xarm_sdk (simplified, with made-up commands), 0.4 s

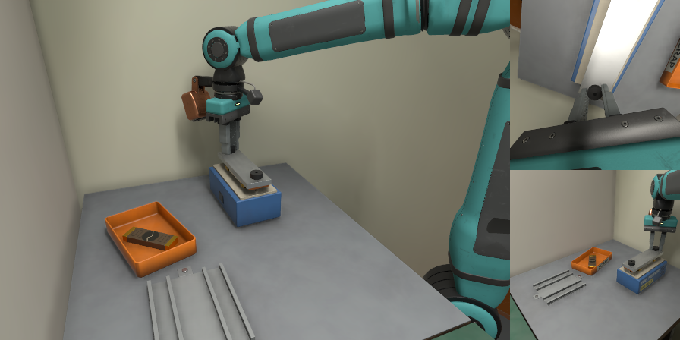R 591 -136 115, 0 0 -100, 41 91 0, 24. Camera 436 609 402, 12 -90 -42, -99 -13 0
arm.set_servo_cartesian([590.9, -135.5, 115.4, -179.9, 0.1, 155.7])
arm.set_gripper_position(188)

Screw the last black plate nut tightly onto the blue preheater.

arm.set_servo_cartesian([590.7, -135.1, 114.4, -179.9, 0.0, 158.4])
arm.set_gripper_position(273)
